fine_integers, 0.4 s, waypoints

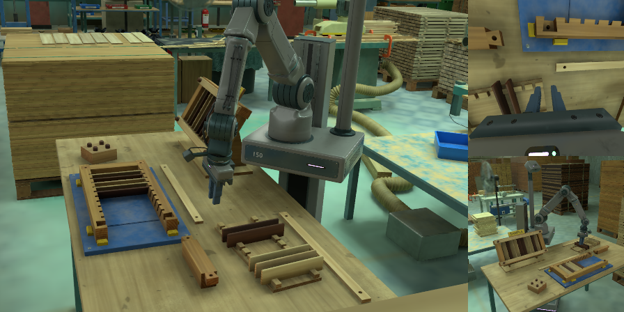R 481 -71 108, -12 -13 -98, -64 -74 18, 20. Base. Camera 1730 534 754, -86 -38 -35, -42 91 4
48061,-7129,10766,27887,-10386,-1032,1983,0,0,0

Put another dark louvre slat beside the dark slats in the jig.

47710,2383,10290,29284,-10476,-242,1983,5,0,-5
